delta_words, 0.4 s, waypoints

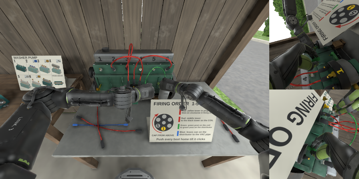R 204 391 498, 15 43 89, -99 0 17, 7, tips 14 35 124, 23 56 125, 5 59 125, -10 43 56, -22 42 51. L 60 354 390, 0 50 87, -100 0 -1, 8, tips 16 -33 124, 25 -57 125, 7 -56 125, -10 -43 56, -22 -42 51. Base. Head 0 41. Camera 673, 0 66 75, 100 0 0

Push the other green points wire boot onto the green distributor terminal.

R left 2 up 7 near 18 tipaway 0 open 29t500482500i501519500m500518500r500499504l500499503 L right 1 close 8t502477491i497511496m499511494r500501501l500500500 B500500500
